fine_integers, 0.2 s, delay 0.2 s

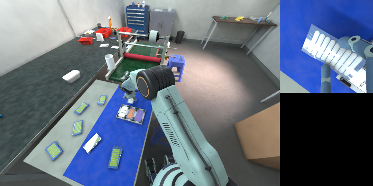R 584 203 42, 31 -13 -94, -86 38 -34, 105, tips 0 -112 126, 25 16 147, -35 19 145. Base. Head -7 50. Camera 51 200 734, 64 -8 -77, -13 -99 0
58354,20256,4207,-15935,24412,-4204,10530,0,-11202,12605,2511,1585,14702,-3547,1898,14530,0,0,0,-1305,8735

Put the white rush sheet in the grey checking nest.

51168,26664,4064,-15472,25113,-4172,10358,0,-11197,12609,2356,1559,14663,-3449,1876,14505,8,5,1,-1300,8734
